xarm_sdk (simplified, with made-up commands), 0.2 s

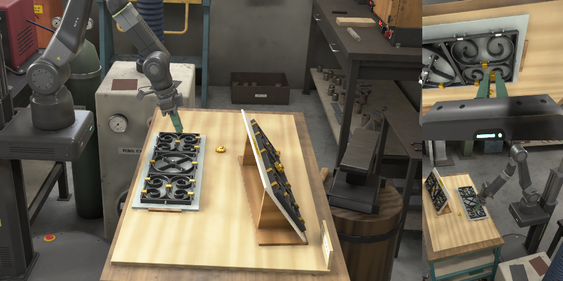R 506 -82 77, 32 -1 -95, 1 100 0, 11. Base. Camera 664 -1749 858, -3 90 -44, 100 4 3
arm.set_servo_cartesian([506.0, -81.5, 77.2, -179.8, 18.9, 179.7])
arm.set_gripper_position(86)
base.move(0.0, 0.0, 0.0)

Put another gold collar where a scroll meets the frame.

arm.set_servo_cartesian([464.0, -113.4, 76.3, -179.6, 18.6, 180.0])
arm.set_gripper_position(0)
base.move(0.0, 0.1, 0.0)
